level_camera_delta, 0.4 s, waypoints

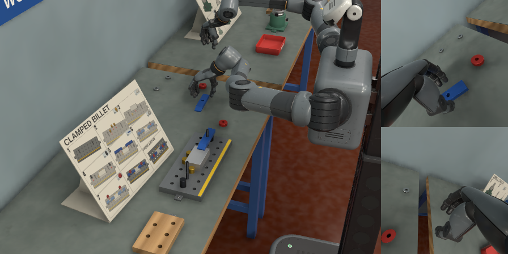R 76 995 2116, 0 100 0, -58 0 81, 40, tips 17 18 123, 26 74 124, 6 75 124, -15 75 121. L 49 1119 1902, -1 100 0, 95 1 -32, 46, tips 17 -16 123, 26 -78 125, 6 -78 125, -15 -78 121. Camera 2025, 0 56 83, 100 1 0

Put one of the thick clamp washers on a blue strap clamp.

R488500491500498500500t500499500i500500500m500500500r500500500 L493500490500498500499t500500500i500500500r500500500
